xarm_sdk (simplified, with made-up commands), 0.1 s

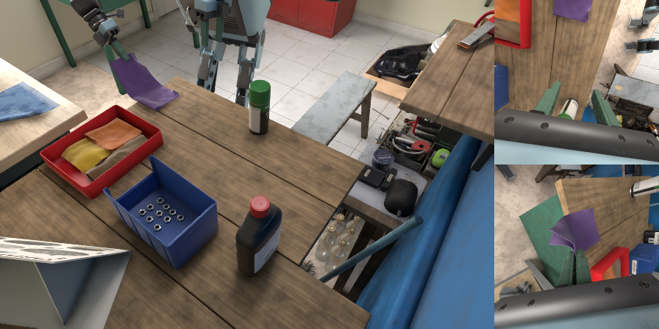R 444 -173 114, 18 64 -75, 21 72 66, 3. L 434 179 243, 20 -6 -98, -94 27 -21, 54. Base. Camera 1281 628 750, -61 -24 -75, -36 93 -1
right.set_servo_cartesian([444.5, -173.0, 114.4, 138.7, -0.4, 164.1])
right.set_gripper_position(21)
left.set_servo_cartesian([433.7, 179.1, 243.5, -168.0, -0.2, -105.8])
left.set_gripper_position(419)
base.move(0.0, 0.0, 0.0)

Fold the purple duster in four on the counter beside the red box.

right.set_servo_cartesian([445.8, -167.8, 116.2, 140.9, 0.0, 164.0])
right.set_gripper_position(0)
left.set_servo_cartesian([433.7, 179.1, 243.6, -168.0, -0.2, -105.8])
